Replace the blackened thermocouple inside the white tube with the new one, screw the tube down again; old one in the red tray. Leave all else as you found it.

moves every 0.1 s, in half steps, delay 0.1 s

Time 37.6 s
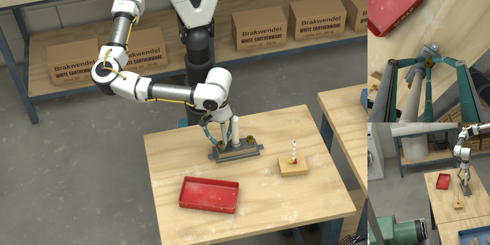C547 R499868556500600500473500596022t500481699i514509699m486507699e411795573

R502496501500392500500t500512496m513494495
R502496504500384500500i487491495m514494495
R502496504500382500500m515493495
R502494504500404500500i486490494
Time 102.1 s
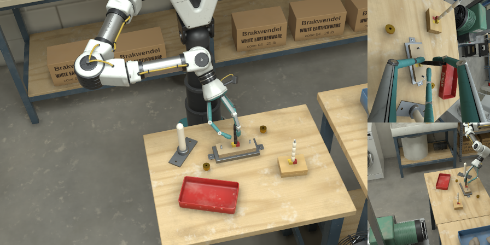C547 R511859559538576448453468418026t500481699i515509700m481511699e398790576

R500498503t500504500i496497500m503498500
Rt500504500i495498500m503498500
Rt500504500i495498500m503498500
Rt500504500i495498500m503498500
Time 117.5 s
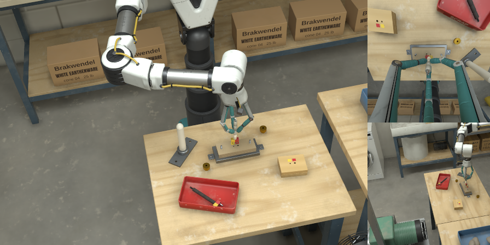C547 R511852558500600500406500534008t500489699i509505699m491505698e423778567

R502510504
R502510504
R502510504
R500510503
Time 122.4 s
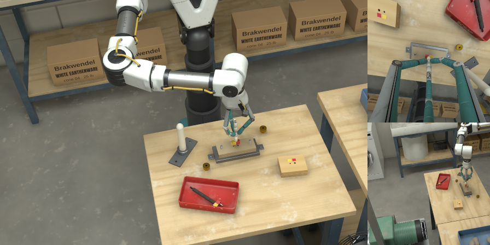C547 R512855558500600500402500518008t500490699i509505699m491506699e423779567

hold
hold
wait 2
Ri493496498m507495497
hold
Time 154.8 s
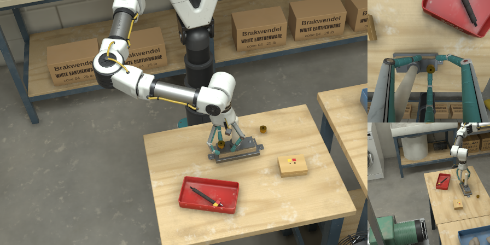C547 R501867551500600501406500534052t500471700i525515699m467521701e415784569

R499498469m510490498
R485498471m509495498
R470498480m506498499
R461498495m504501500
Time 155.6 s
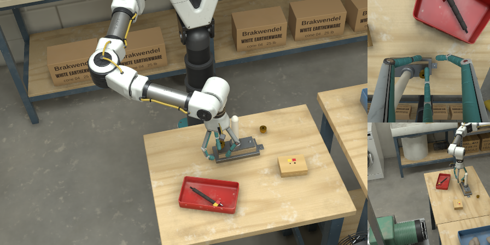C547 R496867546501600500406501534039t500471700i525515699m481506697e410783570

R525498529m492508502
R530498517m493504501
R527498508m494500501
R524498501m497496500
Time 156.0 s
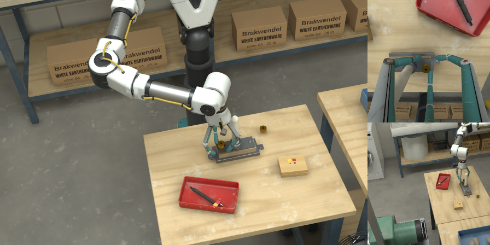C547 R498867551500600500406500534048t500471700i525515699m475521700e412784570

R522496494m500494500
R517496488m502493499
R512496481m505492499
R505498476m508494499
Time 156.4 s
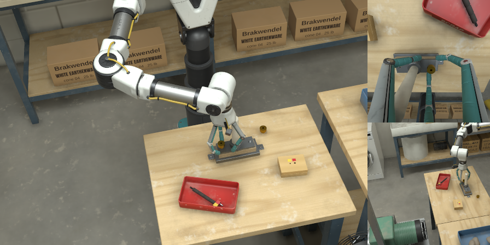C547 R502867550500600500406500534051t500471700i525515699m467518701e416784569

R496498469m511494498
R484498468m514496498
R468498476m515497498
R459500491m511501498
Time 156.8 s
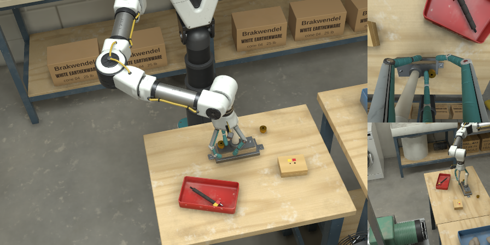C547 R502867546501600500406500534048t500471700i525515699m469508700e416784569

R458500513
R471500531m503507500
R495498536m497506502
R515498534m495504502
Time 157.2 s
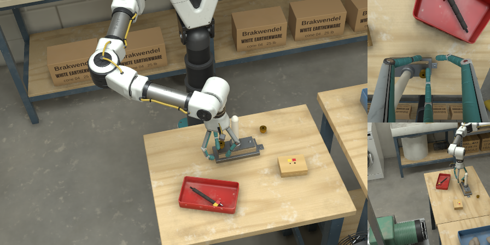C547 R496867546501600500406501534041t500471700i525515699m480510698e410784570

R525498527m494501501
R526498522
R518498526m494497500
R510500533
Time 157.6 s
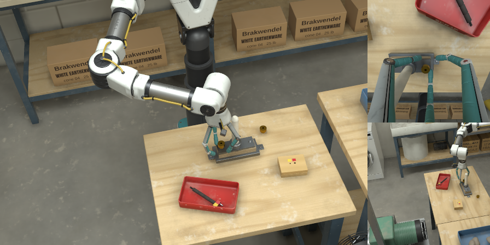C547 R498867551500600500406500534045t500471700i525515699m479520699e412784570

R503502532m497493500
R497502523m500498500
R498500513m501500500
Rm502501500
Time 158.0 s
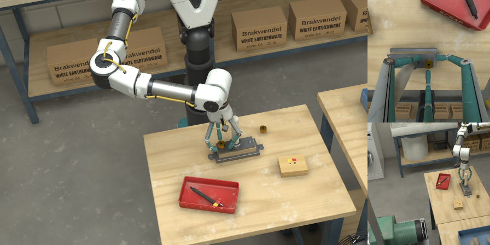C547 R499868556500600500406500534046t500471700i525515699m473513699e412785570

hold
hold
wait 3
R504494485
R509492469
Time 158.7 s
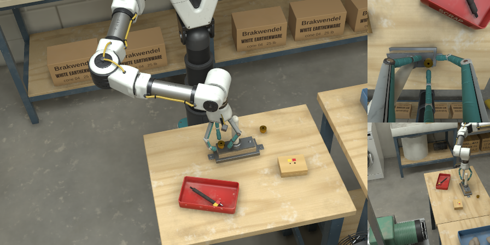C547 R498868556500600500406500534046t500471700i525515699m474514699e411785570

R514492468
R519496482
R520498487
R518498486m506496499
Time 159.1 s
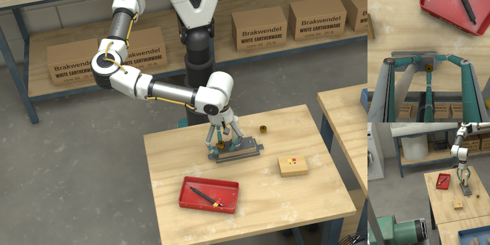C547 R500867552500600501406500534049t500471700i525515699m470518700e414784570

R513498480m508494499
R508498473m510492498
R497498468m514492497
R485498466m517494497
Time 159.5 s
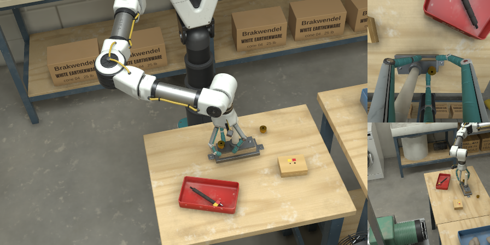C547 R502867549500600501406500534052t500471700i525515699m464517701e416784569

R470498477m517497497
R458498493m513500498
R459498514m507505499
R474498531m496505501
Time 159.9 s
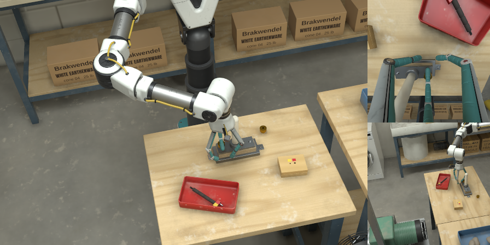C547 R499867544500600500406500534040t500471700i525515699m481509698e414784570

R497498538m493505502
R515498534m493503502
R525498527
R528498519m497500501
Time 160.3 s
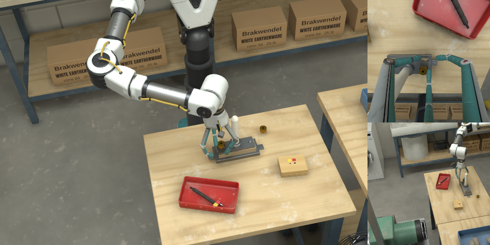C547 R496867549501600500406501534044t500471700i525515699m477515699e410784571

R527498511m494497501e519496494
R528498503m494495501
R526498495m496493500
R522496487m499490499
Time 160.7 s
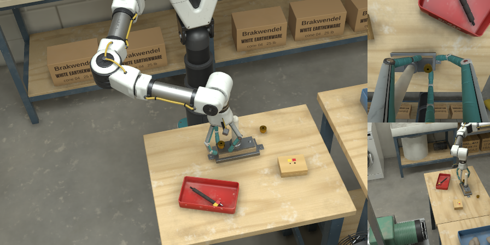C547 R499867551500600500406500534049t500471700i525515699m474523700e414784570

R516496479m502487498
R508496473m506488498
R497496468m509492498
R483498470m508496499
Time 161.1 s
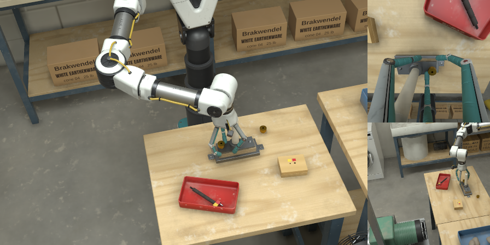C547 R503867549500600500406500534049t500471700i525515699m468511700e417784569

R470498480
R461498495
R464498515m503505500
R473498532m500507501
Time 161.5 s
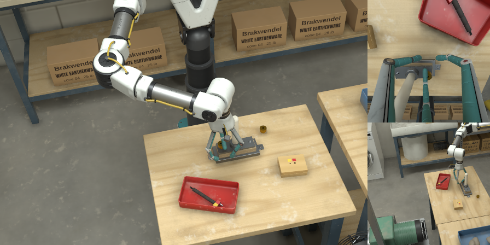C547 R499867544500600500406500534042t500471700i525515699m476503698e414783570

R495500539m497509502
R514498538m493513503
R525498529m493511502
R528498519m491508502
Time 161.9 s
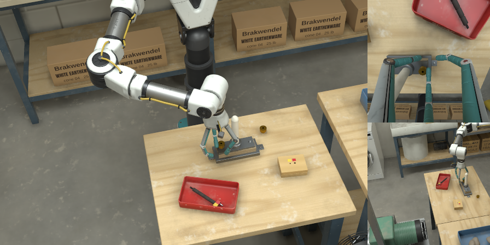C547 R496867549501600500406501534041t500471700i525515699m482512698e410783570

R527498511m492502501
R526498502
R522498494m498496500
R517498488m501493499
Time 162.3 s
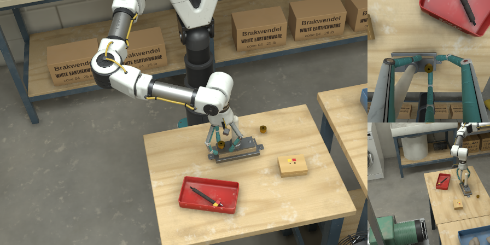C547 R500867551500600500406500534051t500471700i525515699m471523700e414784570

R512498481m503492499
R507496475m507490499
R499496469m511490498
R485498466m515491498
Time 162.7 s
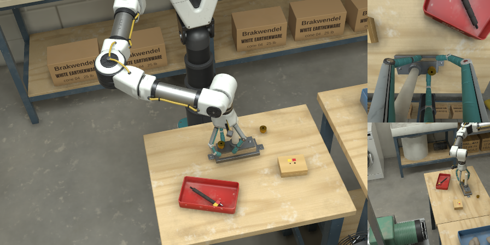C547 R502868549500600501406500534054t500471700i525515699m463519701e417784569

R470498477m518494497
R458498493m513498498
R458498513m510503499
R471498531m503506500
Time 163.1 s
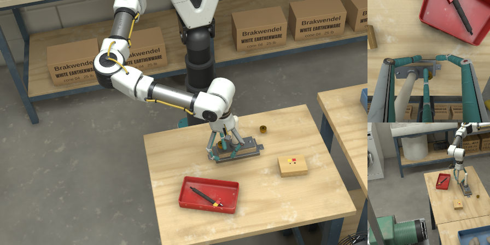C547 R499867544500600500406500534041t500471700i525515699m478506698e414784570

R497498538m498508501
R515500534m495506502
R525498527m494503502
R526498519m494500501
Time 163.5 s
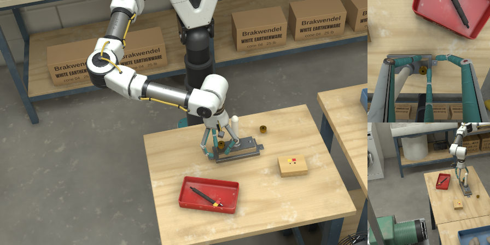C547 R496867549501600500406501534043t500471700i525515699m480515699e410784570

R518498526m494497501
R510500533m494495500
R503500532m496493500
R499500524m500498500
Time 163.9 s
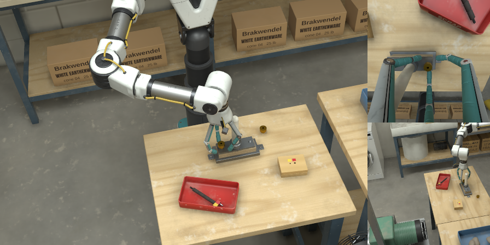C547 R499868553500600500406500534047t500471700i525515699m473516700e412784570

Rm501500500
R500498507m502501500
hold
hold
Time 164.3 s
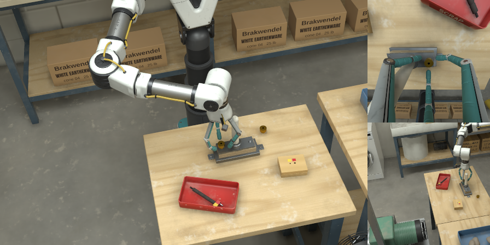C547 R499868556500600500406500534046t500471700i525515699m474515700e411785570

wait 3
R503496482
R507496468
R514496468
R519496482
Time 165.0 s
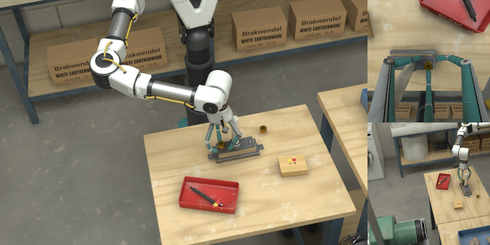C547 R499868553500600500406500534046t500471700i525515699m473515700e412784570

R520496487m503498499
R516498485m506496499
R513498480m508494498
R507498475m511492498
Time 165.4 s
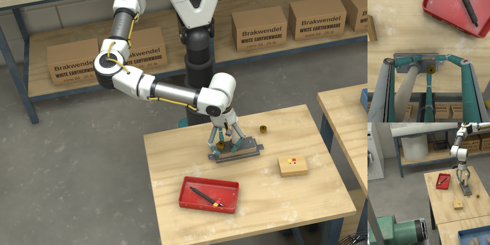C547 R502868550500600501406500534052t500471700i525515699m466520701e415784569

R497498468m514491497
R485498466m517493497
R468498476m517497497
R458498493m513500498
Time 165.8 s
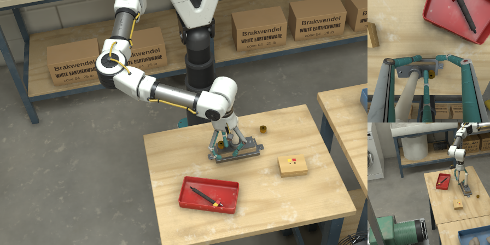C547 R502868545501600501406500534045t500471700i525515699m472506699e416784569

R461498515m506505499
R476498532m496505501
R497498538m493505502
R515498534
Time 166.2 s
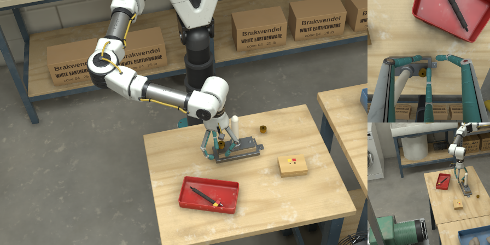C547 R495868547501600500406501534042t500471700i525515699m480512698e410784570

R525498527m496502501
R527498518
R527498511m494497501
R528498503m494495501
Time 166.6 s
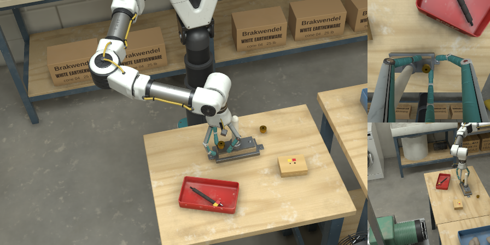C547 R498868551500600500406500534046t500471700i525515699m478521699e412784570

R526498495m497493500
R522498487m499490499
R514498481m502487499
R508498473m507488498
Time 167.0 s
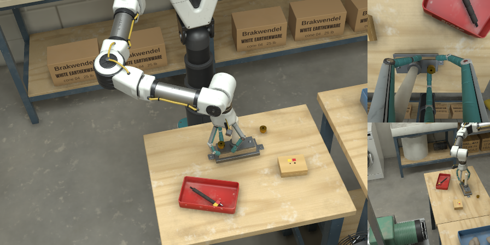C547 R502868550500600501406500534052t500471700i525515699m466519701e416785569

R496498469m510492498
R485498471m508496498
R470498480
R461498495m503501500
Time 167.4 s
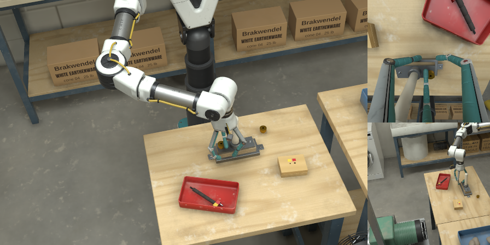C547 R500868545500600500406500534043t500471700i525515699m475504698e415784569

R465498516m501504501
R476498532m499506502
R495498539m497509502
R514498538m493512503e504494498
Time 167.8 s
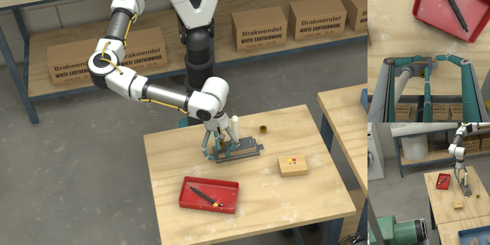C547 R495868547501600500406501534039t500471700i525515699m481507698e411784570

R525498529m493508502e516496495
R530498517m493504501
R527496508m494500500
R523496500m497497500
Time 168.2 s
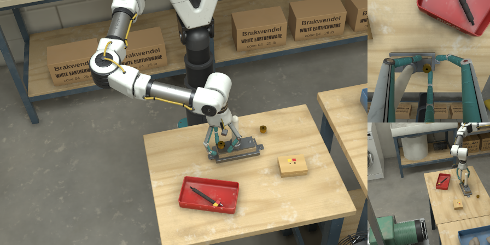C547 R499868551500600500406500534050t500471700i525515699m472521700e413784570

R520496493m500495500
R517498488m503494499
R512498481m506493499
R507498475m508493498
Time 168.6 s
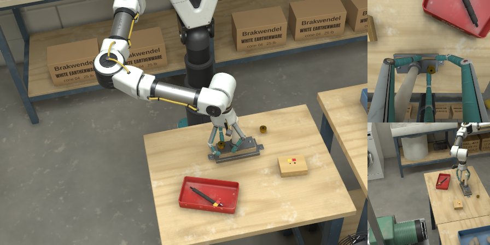C547 R502868550500600500406500534052t500471700i525515699m466520701e416784569

R496498469m511492498
R485498466m515494497
R468498476m517496497
R457498490m513499498
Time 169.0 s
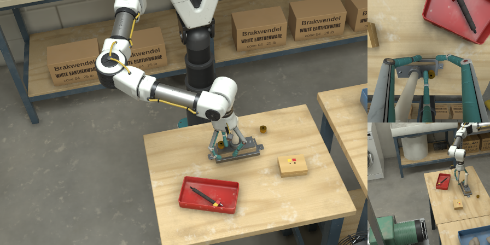C547 R502868545501600501406500534048t500471700i525515699m468507699e417784569

R453498512m513507499
R463498532m502506501
R483498545m496506502
R500498550m493503502
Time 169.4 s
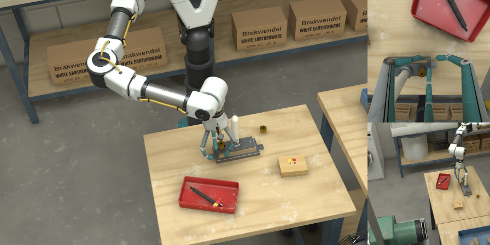C547 R494868547501600500406501534041t500471700i525515699m481512698e410783571

R517498548
R525498539
R525498529
R520500520
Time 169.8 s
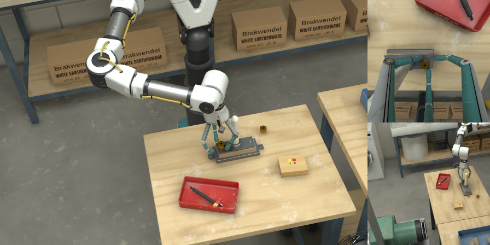C547 R497868554500600500406501534045t500471700i525515699m475514700e409784571

hold
R505498506
hold
hold
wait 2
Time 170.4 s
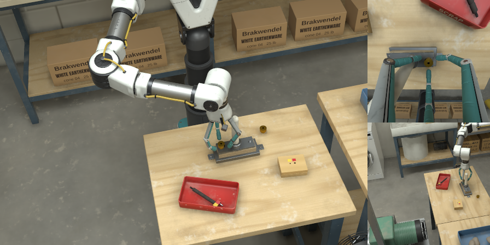C547 R498868556500600500406500534045t500471700i525515699m475514700e411784570

hold
R505498484
R507498468
R514496468
R517496480
R520496487m503498499
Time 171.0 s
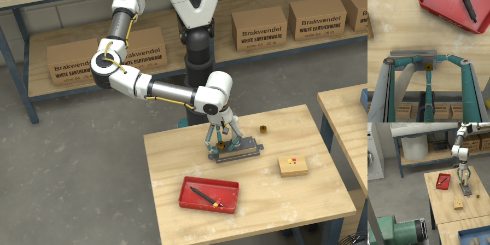C547 R499868552500600501406500534048t500471700i525515699m472517700e413784570

R516498485m505495498
R513498480m507494498
R508498473m510493498
R499498469m514492498
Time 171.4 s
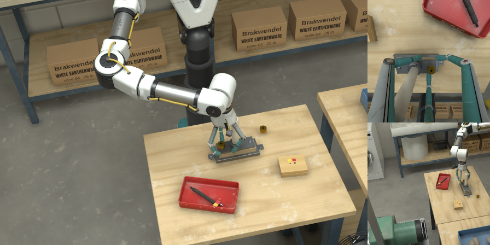C547 R502868550500600501406500534052t500471700i525515699m465519701e416784569

R485498466m517494497
R468498476m517497497
R456498492m513500498
R455498513m508505499
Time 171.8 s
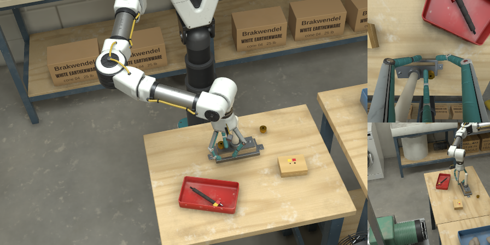C547 R501868545501600500406500534043t500471700i525515699m476506698e416784569

R466498532m497505501
R483498545m493505502
R500498550
R517498548
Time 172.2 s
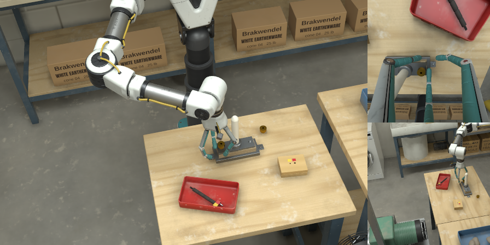C547 R494868548501600500406501534043t500471700i525515699m479513699e409784571

R525498539m498501500
R525498529
R520500520
hold
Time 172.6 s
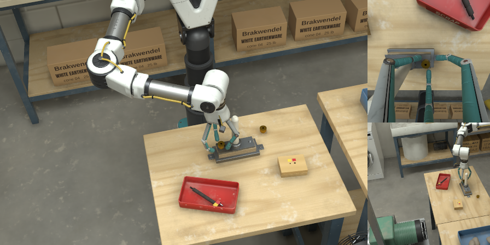C547 R497868555500600500406500534046t500471700i525515699m475515699e410784571

R505498506
hold
hold
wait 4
R502500501500504500500t500504499i498499500m502499500
